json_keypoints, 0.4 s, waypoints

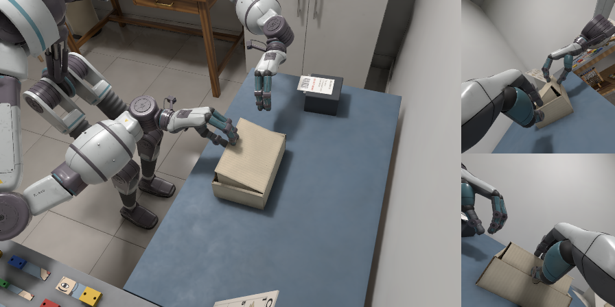R 636 -120 110, 75 4 -66, 66 3 75, 26, tips 21 36 153, 29 82 155, 6 83 155. L 684 57 107, 17 -58 -80, -12 79 -60, 10, tips 21 -43 153, 30 -73 154, 5 -73 155. Base. Camera 973 -712 881, -31 55 -78, 91 40 -8
{"right": {"points": [546.3, -125.3, 188.9, 621.0, -121.0, 92.3, 651.3, -119.6, 126.7], "thumb": [21.3, 36.3, 152.7], "index": [29.5, 82.3, 154.6], "middle": [6.0, 82.7, 155.2]}, "left": {"points": [663.6, 125.9, 202.6, 682.2, 68.5, 97.8, 685.6, 44.7, 115.7], "thumb": [20.8, -42.8, 153.0], "index": [29.8, -73.1, 154.3], "middle": [5.3, -73.2, 154.6]}, "base": [0.0, 0.0, 0.000]}

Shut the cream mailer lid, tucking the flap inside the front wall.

{"right": {"points": [557.2, -124.5, 196.6, 606.4, -121.4, 84.2, 648.2, -119.4, 114.4], "thumb": [21.3, 33.3, 152.7], "index": [29.5, 84.3, 154.6], "middle": [6.0, 84.7, 154.2]}, "left": {"points": [663.6, 125.8, 203.0, 682.1, 68.5, 98.1, 685.6, 44.5, 116.2], "thumb": [20.7, -42.7, 153.0], "index": [29.8, -73.2, 154.3], "middle": [5.3, -73.1, 154.6]}}
